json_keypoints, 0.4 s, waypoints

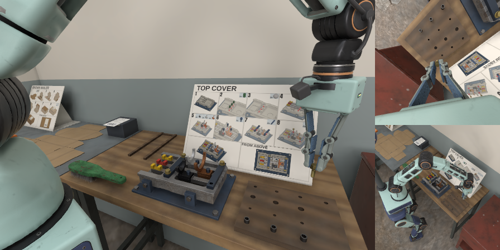R 517 -264 122, 0 0 -100, 18 98 0, 12. Base. Camera 53 -311 360, 68 64 -34, 67 -74 -6
{"arm": {"points": [516.7, -263.8, 241.7, 514.1, -279.9, 121.7, 519.8, -248.6, 121.6]}, "base": [0.0, 0.0, 0.000]}

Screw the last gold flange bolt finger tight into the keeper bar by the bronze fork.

{"arm": {"points": [484.9, -219.9, 253.3, 492.3, -230.0, 133.2, 476.5, -208.4, 133.4]}, "base": [0.0, -0.3, 0.000]}
